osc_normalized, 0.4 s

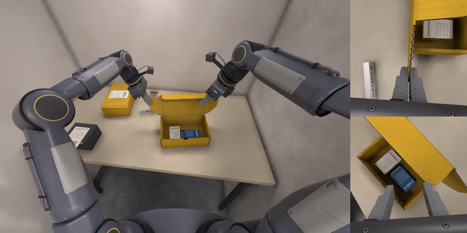R 502 -125 263, 28 34 -90, 82 -57 4, 44. L 586 124 174, 0 -38 -93, -100 -1 0, 2. Base. Head 0 46. Camera 53 0 629, 69 0 -72, 0 -100 0

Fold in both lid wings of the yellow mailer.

[0.147, -0.313, 0.012, -0.101, 0.049, 0.585, 0.20, 0.000, 0.000, 0.000, 0.000, 0.000, 0.000, 1.00, 0.000, 0.000, 0.000, 0.000, 0.000]
